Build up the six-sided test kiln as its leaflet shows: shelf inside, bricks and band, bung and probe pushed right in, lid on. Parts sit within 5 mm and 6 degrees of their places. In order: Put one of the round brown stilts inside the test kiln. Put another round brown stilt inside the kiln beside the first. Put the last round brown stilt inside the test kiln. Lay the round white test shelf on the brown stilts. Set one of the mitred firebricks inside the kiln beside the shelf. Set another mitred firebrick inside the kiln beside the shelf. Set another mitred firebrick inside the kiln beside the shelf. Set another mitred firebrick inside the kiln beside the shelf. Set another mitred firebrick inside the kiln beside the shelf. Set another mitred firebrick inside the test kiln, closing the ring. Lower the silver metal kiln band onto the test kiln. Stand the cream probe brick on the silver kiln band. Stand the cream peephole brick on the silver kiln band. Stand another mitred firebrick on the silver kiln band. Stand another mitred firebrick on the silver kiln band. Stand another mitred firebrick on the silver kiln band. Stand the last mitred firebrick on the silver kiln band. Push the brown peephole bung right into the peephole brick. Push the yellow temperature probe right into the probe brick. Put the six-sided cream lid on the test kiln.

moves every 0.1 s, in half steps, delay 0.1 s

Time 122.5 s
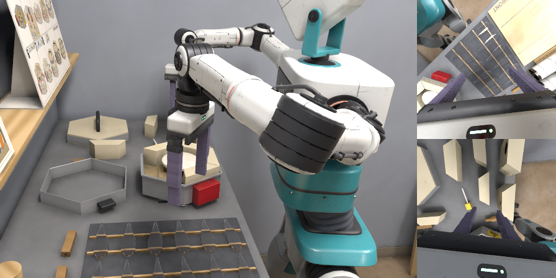C524 R483623592501600498600499500059e553555620 L496604432500600500464500407128e532543365

R486566557503484501500
R492564529
R496546510503498501500
R499524503
R500508500
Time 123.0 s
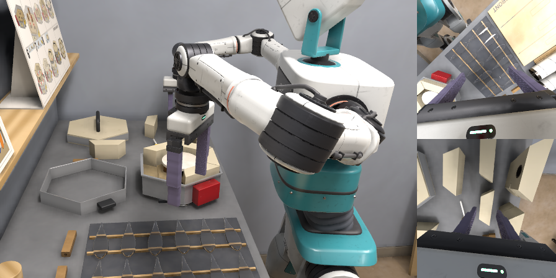C524 R481636600500600500600500507059e553559621 L496604432500600500464500407128e532543365

R500502500
hold
hold
R497508499500498500500
R496518500500496500500
R496526500500496500500
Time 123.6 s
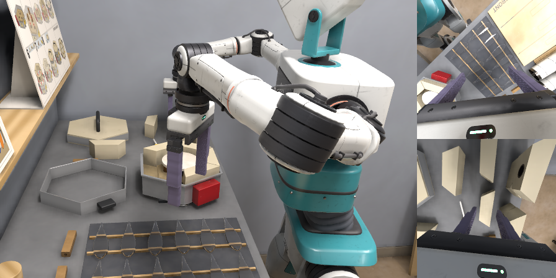C524 R481639600500600500600500509059e552559621 L496604432500600500464500407128e532543365

R498530501500496500500
R500526500e496512500
R500518500
hold
R500502500
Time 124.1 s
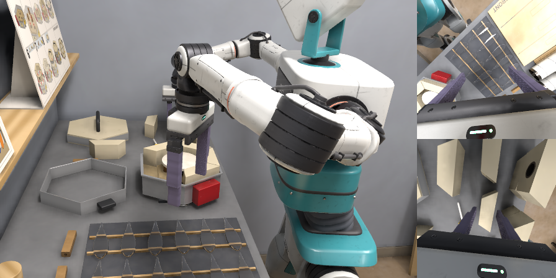C524 R481644600500600500599500510059e551561620 L496604432500600500464500407128e532543365

R500500500500500500460
R500500500500500500460
R500500500500500500460
R500500500500500500460
R500500500500500500490
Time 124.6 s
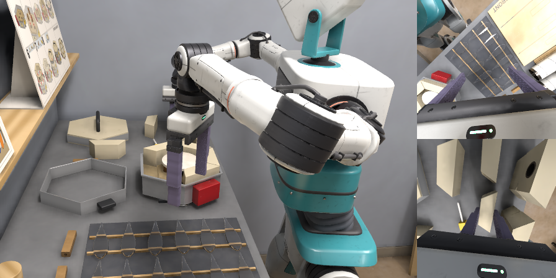C524 R481644600500600500599500510040e551561620 L496604432500600500464500407128e532543365

R500500500500500500490
R500500500500500500490
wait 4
R500488500
R500470500
R499440498
R499416492500504500500
R498404468500518500500
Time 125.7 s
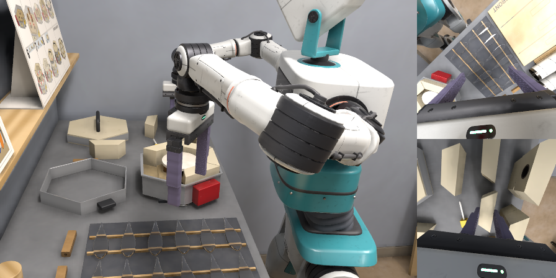C524 R481635600500600500600500510040e553559621 L496604432500600500464500407128e532543365

R498406442500532500500
R497430413502550499500
R496462389500564500500e454464477
R498482378500570500500e447460470
R498490376498572501500e442462463
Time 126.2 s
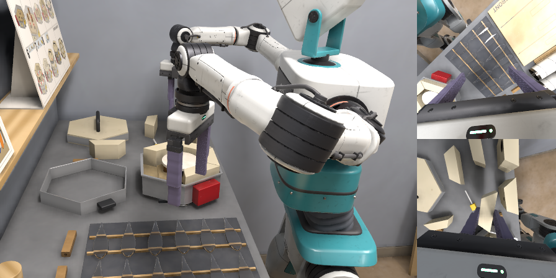C524 R480617578500600501594500467040e543550616 L496604432500600500464500407128e532543365

R498494376498572501500e437464456
R498494376498572501500e434464449
R499492373498574501500e434462438
R499492373498574501500e435462429
R497492374498574501500e438464421
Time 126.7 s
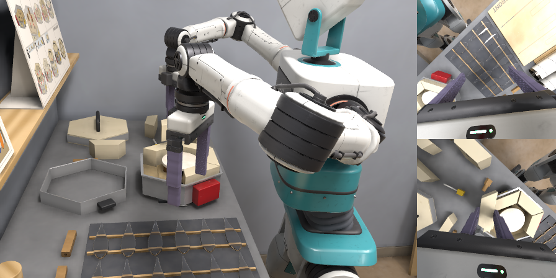C524 R480615544500600501552501414040e525540600 L496605432500600500464500407128e532543365

R497494374498572501500e442464414
R498492376498572501500e447468407
R496492379498572501500e456470401
R497494391499564503500
R499498412499552503500
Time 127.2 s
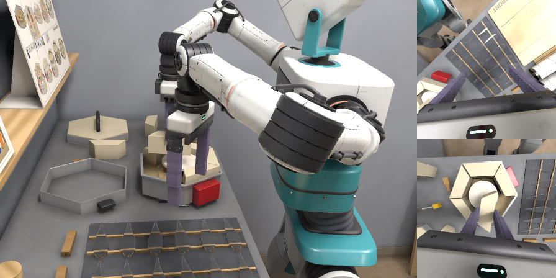C524 R480613510501600501486501401040e511531573 L496605432500600500464500407128e532543365

R499508444498534501500
R498516475498516501500
R499512492
hold
hold
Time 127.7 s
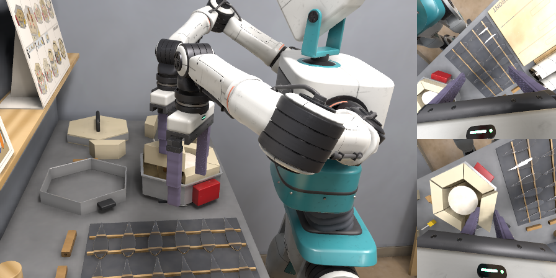C524 R480616499500600500465500406040e509531567 L496604432500600500464500407128e532543365

hold
R498510501499500498500
R500520500499500496500
R501532502
R501540502
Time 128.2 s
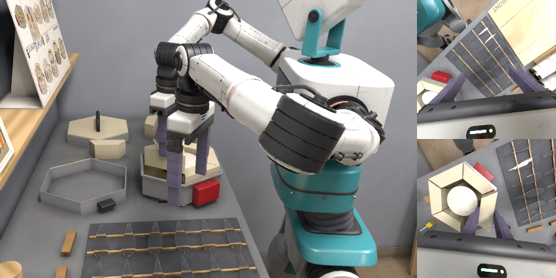C524 R479619499501600499465500406040e507533567 L496604432500600500464500407128e532543365

R500544500
R499544498
R500540500
R500532500
R500522500
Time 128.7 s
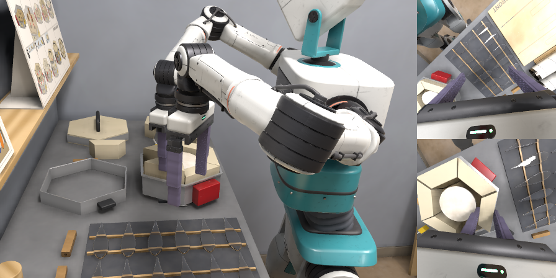C524 R480631499501600500465500406040e505539566 L496604432500600500464500407128e532543365

R500516500
hold
hold
hold
R500502500499500498510
R500502500499500498508
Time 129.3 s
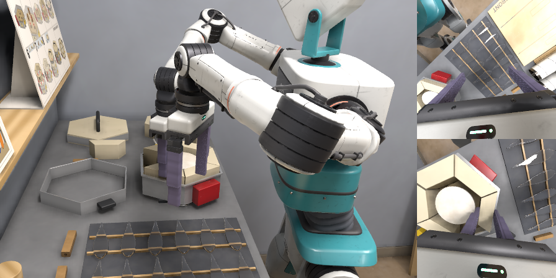C524 R479633499501600499465500406040e504539565 L496604432500600500464500407128e532543365

hold
hold
hold
hold
R500494500
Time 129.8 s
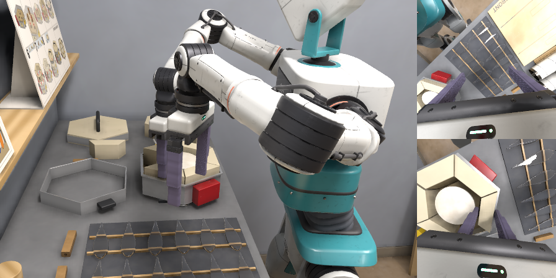C524 R480634499502600499465500406048e504540565 L496604432500600500464500407128e532543365

R500482500
R489468511501498502500
R473458528500494504500
R452464552499488507511
R433486574499484509500e518500549
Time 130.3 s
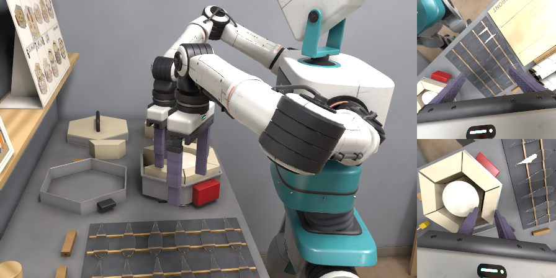C524 R474625505498600499470498405048e507537571 L496604432500600500464500407128e532543365

R422504590500480511500
R419508593501480513500
R419510593501480513500
R418508591503480512500
R419508593503480512500
